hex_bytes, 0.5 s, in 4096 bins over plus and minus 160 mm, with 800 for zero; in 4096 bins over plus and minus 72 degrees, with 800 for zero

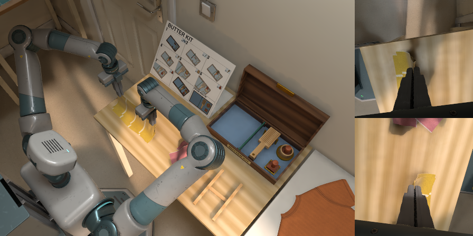R -134 1155 683, -4 100 4, -71 0 -71, 1. L -296 1156 845, 3 100 -4, 71 0 71, 2. Base. Camera 1259, -2 85 52, 100 2 0

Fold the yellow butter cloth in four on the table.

8254E3ACB800800800FFF823B1FAC8800800800F6C800800800
